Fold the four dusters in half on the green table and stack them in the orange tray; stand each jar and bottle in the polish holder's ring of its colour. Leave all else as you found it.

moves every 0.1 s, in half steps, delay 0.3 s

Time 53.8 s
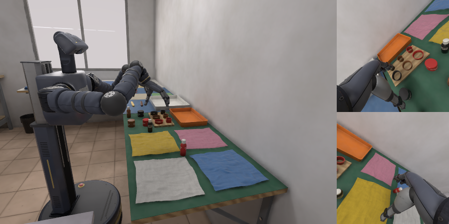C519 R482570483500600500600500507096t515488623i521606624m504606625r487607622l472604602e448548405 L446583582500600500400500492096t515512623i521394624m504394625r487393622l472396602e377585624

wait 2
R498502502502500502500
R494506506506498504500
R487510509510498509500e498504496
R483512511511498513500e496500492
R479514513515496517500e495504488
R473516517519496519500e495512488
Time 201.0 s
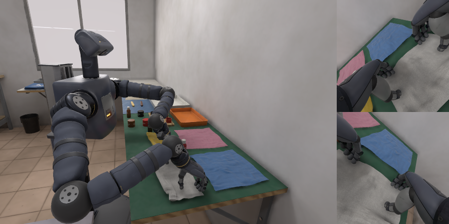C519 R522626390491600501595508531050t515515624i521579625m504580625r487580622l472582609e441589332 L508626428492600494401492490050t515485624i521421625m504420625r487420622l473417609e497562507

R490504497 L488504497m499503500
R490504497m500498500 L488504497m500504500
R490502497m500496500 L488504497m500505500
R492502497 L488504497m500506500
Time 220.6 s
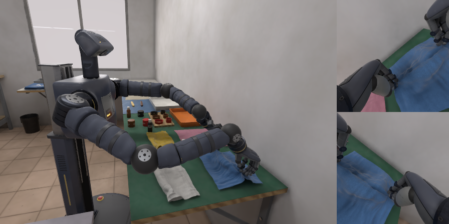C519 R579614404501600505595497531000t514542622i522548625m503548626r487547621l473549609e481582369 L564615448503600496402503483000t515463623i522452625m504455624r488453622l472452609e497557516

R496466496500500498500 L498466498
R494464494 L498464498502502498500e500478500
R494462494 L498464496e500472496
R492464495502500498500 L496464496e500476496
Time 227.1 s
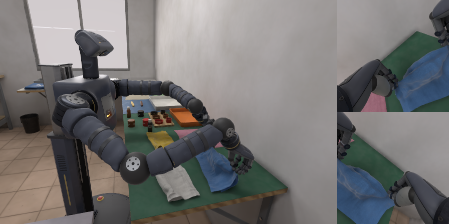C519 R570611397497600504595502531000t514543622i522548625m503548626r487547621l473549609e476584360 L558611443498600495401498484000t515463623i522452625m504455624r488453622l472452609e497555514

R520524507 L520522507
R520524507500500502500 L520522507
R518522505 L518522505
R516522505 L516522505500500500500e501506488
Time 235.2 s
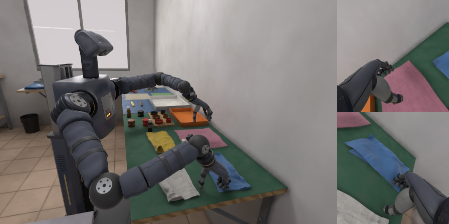C519 R544626390490599501594509533069t515505625i521589625m505587625r487589622l472591609e458592344 L549594491506600497402505482074t515498625i521408625m504409625r487408622l473409608e483546558

R511504487500496502500m498506501 L499500514t500501500
R511506487500496502500 L499502512
R511506487500496502500m498506500 L501502510
R513506487500496502500 L501502510500498500500
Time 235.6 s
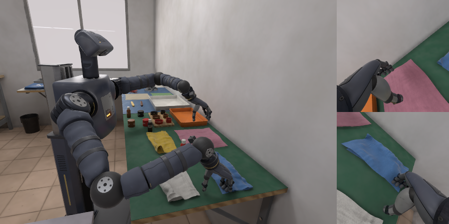C519 R546625388489599501593510537069t515505625i521589625m504588625r487589622l472591609e459592345 L548594493506600497402505482075t515498625i521408625m504408625r487408622l473407608e481546561

R513506489500496500500m498506500 L501502508e494494506
L502500504
hold
R502504496498500502500m499506501 L500500500
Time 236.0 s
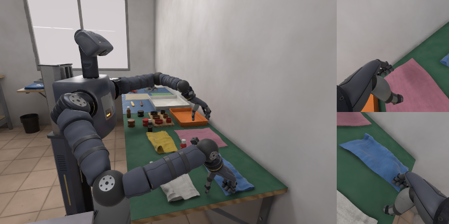C519 R549626386489599501591509540069t515505625i521589625m504589625r487589622l472591609e460591345 L548594496506600497402505481076t515499625i521408625m504408625r487408622l472407608e480546562

hold
hold
R500490498 L500502506
R502474500 L501502514
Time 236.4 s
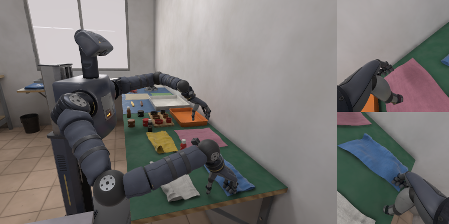C519 R549625386489599500591510541070t515505625i521589625m504590625r487589622l472591609e461591345 L548594496506600497402505481076t515499625i521408625m504408625r487408622l472407608e480546563

R502462502m500499500 L499500520498502500500
R500456504m501496500 L496500524
R501454508502500498500m501495500 L496500524
R507452518502502496500t500501500i500499500m501501499r500498500l500498501 L498500524500502502500
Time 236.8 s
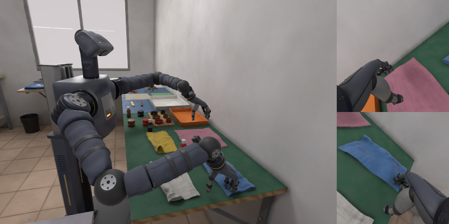C519 R549621385489599500591510540072t515505625i521589625m503594626r487589622l472591609e462589345 L548594499506600497402505481076t515499625i521408625m504408625r487408622l472407608e478546565

R512452529502504494500t500499500i500501500m500499499r500501500l500501500 L498502524
R515452539503506492500 L498504528
R515454547503506492500 L496504528
R515460553503506492500r500501500 L496502528500502500500
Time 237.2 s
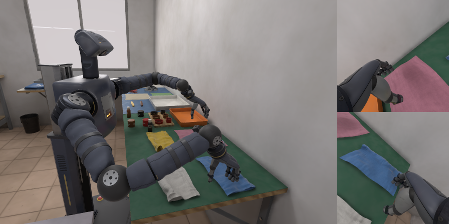C519 R551610389492600502592507539071t515505625i521589625m504592625r487589622l472590609e465586346 L547594504505600497402504483076t515499625i521408625m504408625r487408622l472407608e474547569

R512472555501506492500 L498504526
R508480558502506494500t500499500i500501500m500501500r500501500l500502499 L498504526
R506484562502506496500 L496504526
R504486566502504496500t500498500i500501500r500501500 L496506524500502500500
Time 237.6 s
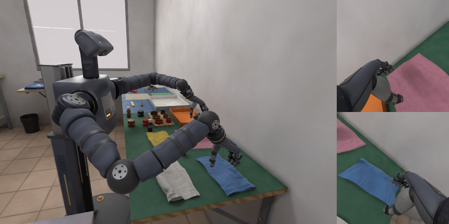C519 R554602401498600504594500535071t515504625i521590625m504590625r487590622l473591609e470585351 L547595510505600496401504484076t515499625i521408625m504408625r487408622l472407608e471548573

R502488570502504496500l499503499 L497506522e487498511
R503488574i500501500r501501500l499504499 L499506520500500502500e489494509
R501490576500504498500e529492542 L499506516
R501494578500504498500m500501501r500501500l500503499 L499508514
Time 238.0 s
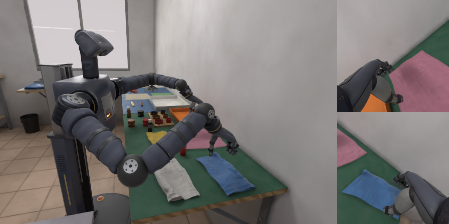C519 R555598417502600505595497531074t514502625i521591625m504591625r487591622l473590609e475585359 L546597516504600496401504484076t515499625i521408625m504408625r487408622l472407608e467549576

R501492580502504498500 L499510512
R499496580502502498500m500501500 L497514512
R499496576500502498500 L499516510
R501498574 L499518510
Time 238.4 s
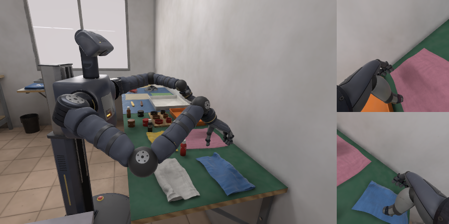C519 R556597435503600506596495528075t514502625i521592625m504592626r487592622l472594607e481583369 L546599519504600497401503484076t515499625i521408625m504408625r487408622l472407608e465549577

R501504576 L499520510500500502500
R501510576 L499522508
R503516576500500500500 L499526508
R503520574500500502500 L499528508
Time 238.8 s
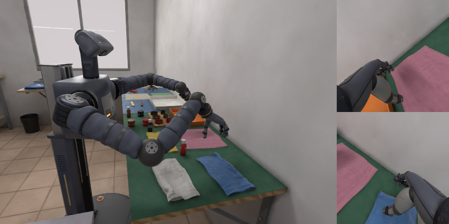C519 R556597450503600506596495527075t514502625i521592625m504592625r487592622l473594607e486583382 L546602521503600497401502484076t515499625i521408625m504408625r487408622l472407608e464550578

R500526568 L500528506
R500530558 L500528504
R499530546500500502500e500500534 L498528504
R498530534 L498528504
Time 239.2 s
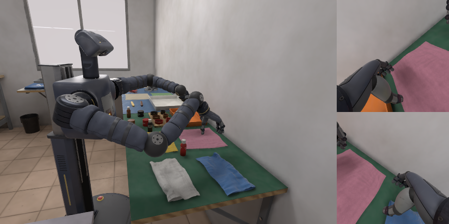C519 R556601466502600505596496527075t514502625i521592625m504592625r487592622l473594607e488582395 L545608523503600497401502484076t515499625i521408625m504408625r487408622l472407608e463553579

R498534526 L500528502498500502500
R497542522 L500528502
R499544516500500502500e499506508 L500526502
R499546512e502498500 L498524500
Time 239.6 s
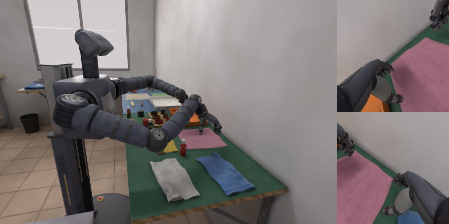C519 R556609475501600505596497527075t514502625i521592625m504592625r487592622l473594607e487584402 L545615524502600496401501484076t515499625i521408625m504408625r487408622l472407608e463555579

R499542508 L498522500
R498536504500500500500 L500518500
R498522502 L500510500
hold
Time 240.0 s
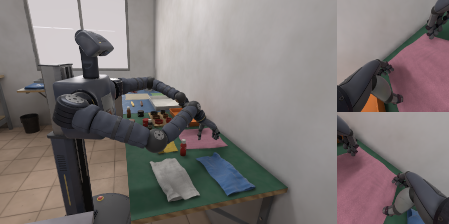C519 R556618478500600505596498527075t514502625i521592625m504592625r487592622l473594607e487585403 L545620524501600496401501484076t515499625i521408625m504408625r487408622l472407608e463557579

R500500500
hold
hold
R500506500 L502506498
R498512500 L502512498
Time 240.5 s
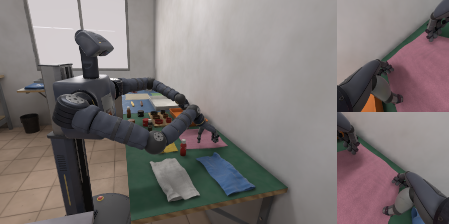C519 R556621478500600505596498527075t514502625i521592625m504592625r487592622l473594607e486586403 L545622524502600496401501484076t515499625i521408625m504408625r487408622l472407608e463558579

R498518500 L502516496
R500518500 L502516496
R500514500 L500512498
R500510500 L500510500
R500508500 L500508500
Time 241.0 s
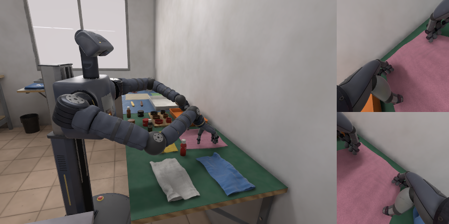C519 R555624478500600505596499527075t514502625i521592625m504592625r487592622l473594607e485588403 L545624524501600496401501485076t515499625i521408625m504408625r487408622l472407608e464559578

R500506500 L500506500
hold
R498502500 L500502500
Rt501499500
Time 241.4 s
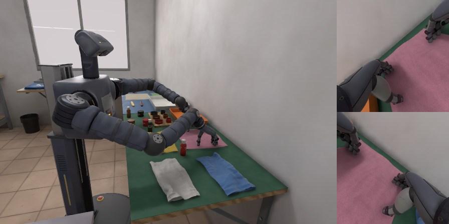C519 R556627478500600505596499527075t514502625i521592625m504592625r487592622l473594607e485589404 L546627524502600496401501484076t515499625i521408625m504408625r487408622l472407608e465560578

Lm500499500
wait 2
Rt501503500i500495500m500495500r500496500l500496502 Lt501497500i500505500m500505500r500504500l500505501
hold
Ri500495500r500496500 Li500505500r500504500l500505501
Rt501504500i500495500m500495500r500495500l500494501 Lt500497500i500505500m500505500r500505500l499501499
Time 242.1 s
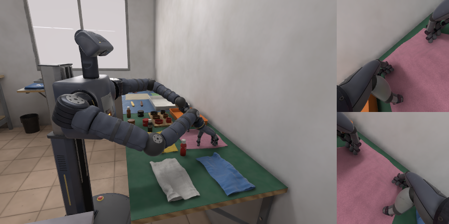C519 R555627478500600505596499527074t514503625i521591625m504592625r487592622l473593608e485589404 L546627524502600496401501484075t515498625i521409625m504408625r487408622l473408608e465560578

Ri500495500 Lt500496500i500505500m500505500l499499499
Ri500495500m500495500r500495500l500495500 Li500505500m500505500r500505500l499498499
Rt500505500i500495500m500495500r500495500l500496500 Lt500496500i500505500m500505500r500505500l499497498
Ri500495500m500495500r500495500l500496500 Lt500496500i500505500m500505500r500505500l499497498
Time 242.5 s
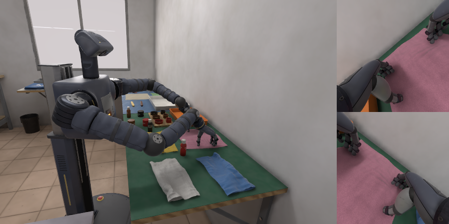C519 R555627478500600505596499528067t515504624i521584625m504587625r487586622l473586610e485589404 L546627524502600496401501484067t515496625i521416625m504413625r487414622l473417611e465560578

Rt500505500i500495500m500495500r500495500l500496500 Lt500496500i500505500m500505500r500505500l499492498
Rt500505500i500495500m500495500r500495500l500496500 Lt500495500i500505500m500505500r500505500
Rt500505500i500495500m500495500r500495500l500496500 Li500505500m500505500r500505500
Rt500505500i500495500m500495500r500495500l500496500 Lt500495500i500505500m500505500r500505500
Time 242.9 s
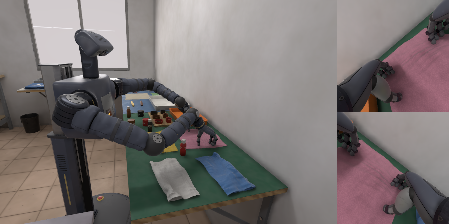C519 R555627478500600505596498527059t515507624i521578625m504584625r487580622l473581609e485589404 L546627524502600496401501484059t515493625i521422625m504416625r487420622l473417611e465560578

Rt500506500i500495500m500495500r500494500l500496500 Lt500495500i500505500m500505500r500506500
Rt500506500i500495500m500495500r500494500l500496500 Lt500495500i500505500m500505500r500506500
Rt500506500i500495500m500495500r500494500l500496500 Lt500495500i500505500m500505500r500506500
Rt500506500i500495500m500495500r500494500l500496500 Lt500495500i500505500m500505500r500506500
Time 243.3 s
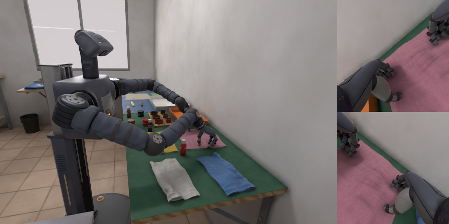C519 R555627478500600505596498527051t515510624i521572625m504580625r487574622l472576609e485589404 L546627524502600496401501484051t515490625i521428625m504420625r487426622l472410609e465560578

Rt500506500i500495500m500495500r500494500l500495500 Lt500495500i500505500m500505500r500506500
Rt500506500i500495500m500494500r500494500l500495500 Lt500495500i500505500m500505500r500506500
Rt500507500i500494500m500494500r500494500l500495500 Lt500495500i500505500m500506500r500506500
Rt500507500i500494500m500494500r500494500l500495500 Lt500494500i500506500r500506500
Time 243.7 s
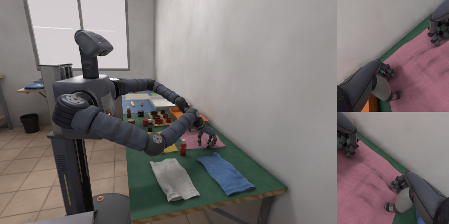C519 R555626478500600505596498527042t515514624i521566626m504576626r487566622l472571609e485589404 L546627524502600496401501484043t515486625i521434626m504423626r487434622l472410609e465560578

Rt500507500i500494500m500494500r500494500l500494500 Lt500494500i500506500m500506500r500506500
Rt500507500i500494500m500494500r500494500l500494500 L498504500500500500500t500494500i500506500m500506500r500506500
Rt500507500i500494500m500493499r500494500l500494500 Lt500494500i500506500m500506500r500506500
Rt500507500i500494500m500498499r500494500l500494500 Lt500493499i500506499m500507499r500506499
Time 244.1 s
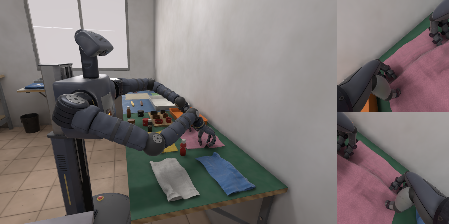C519 R555626478500600505596498528031t515520625i521559626m504572626r487559622l472565609e485589404 L546627524502600496401501484033t515481625i521441626m504427626r487441622l472410609e465560578

Rt500507499i500493499r500494499l500494500 Lt500493499i500506499m500502499r500506499
Rt500508500i500493499r500494499l501494500 Lt500494499i500506499r500506500
Rt500508499i500494498l501494500 Lt500495500r500505500
Rt501504499i500499500m500499500r500502500l500496500 L502502502i500504499
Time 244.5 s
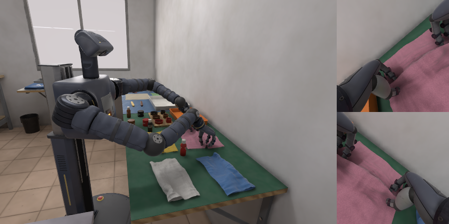C519 R555626478500600505596498528020t515526625i521552626m504568625r487551622l472557610e485589404 L545627523502600496401502485021t515475624i521448625m504431626r487448621l472410609e464560578

Rt502521494i499492497m501494499r500504500l500501500 Lt500495500e504490498
Rt504535485i498484492m501489497 Lt500493500
Rt506543476i497477487m501487495 Lt501489497i500503499m500502499r500493500
Rt506540477i497475486m500489496r500499500l500499500 Lt503472490i498512495m500508498r500494500l501501500
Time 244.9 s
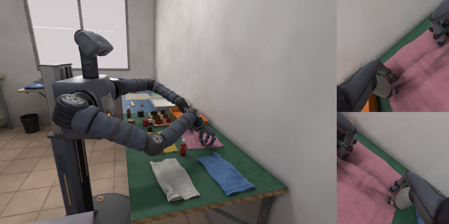C519 R555627478500600505596499527011t515532624i521548625m504568625r487550621l472552610e485589404 L545627523502600496401501485018t515474625i521452625m504431625r487453621l472410609e465559578

Lt505460480i497520490m500513496
Rt507536479i496473485m500495499r500498500l500498500 L500502500t506460478i498523487m500512496l501502501
Rt507537479m500495499r500497500l500498500 Lt507461478i500526486m500508497r500501500l500503501
Rt507537478l500498500 Lt506462478i497527485m500504499r500502500
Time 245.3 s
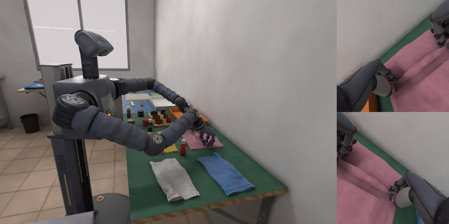C519 R555627478500600505596498527000t514540622i521550626m504556622r487551621l472553610e485589404 L546627524502600496401501484006t514465623i518451625m504438623r487448621l472411609e465559578

Rm500495498 Lm500503500r500503500l501502500
Rt506537478l500498500 Lt506463478m500504499l501500500
Lt506463478r500502500l501500500
Rm500495498
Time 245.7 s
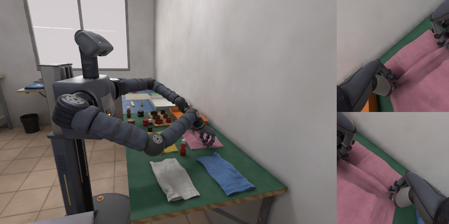C519 R555627478500600505596498527000t515541622i522551626m504556622r487549622l472551610e485589404 L545627524502600496401501484000t515461622i522449626m504444622r487449621l472414610e465559578

Rr500499500 Lt506463478r500501500
R502496500 L500496500m500504499r500501500
R502488500 L500488500t506463478
R500482500500500498500 L502482500502500498500t506463478
R500478500 L500478500t506463478m501504498r500501500
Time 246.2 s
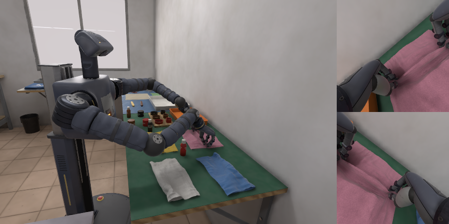C519 R555626478500600505596499527000t515541622i522551626m504556622r487548622l472549610e485589404 L545626524502600496401501484000t515460622i522449626m504445622r488451621l472414610e465559578

R500474498500500498500t507537478m501495498 L500474500500500498500
R500472498502500498500 L500474502500500498500m501505498
R502472498502500496500 L500472502502500498500
R504470500m500494498 L500472500502500498500
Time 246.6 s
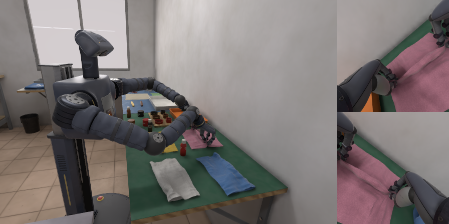C519 R555622478501600505596497527000t514542622i522551626m504556622r487548622l472549610e486587403 L546622523503600496401503484000t515459622i522449626m504445622r488452621l472414610e464557578

R504466500500500496500r500499500 L500470500500500496500
R502466500e508478495 L502468502
R502466498502500496500m500494497 L502466502502500498500
R504462498 L502466500502500496500
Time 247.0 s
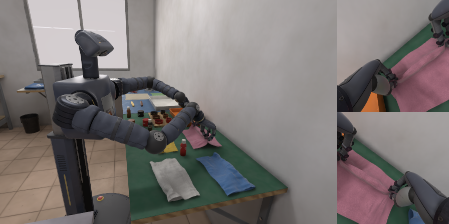C519 R556615479504600506596494527000t514542622i523551626m504556623r487548622l472549610e487585403 L546616524505600497401505484000t515459622i522449626m505445622r488453621l472414610e463556579

R506464500502500496500 L502464500502500496500
R506464502 L502464504502500496500
R506466502500500496500 L502466504
R506468502502500496500 L504468504502500496500
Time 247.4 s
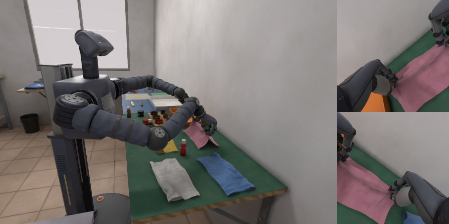C519 R557607479507600507596491527000t514542622i523551626m504555623r487547622l472549610e488581402 L547608524508600498402507484000t515459622i522449626m505445622r488453621l472414610e462553580

R508470499502500496500 L506472502502500496500
R510474499502500496500 L506474502502500496500
R512478501500500496500 L508476503502500496500
R516482503500500496500e506476502 L510480505502500496500
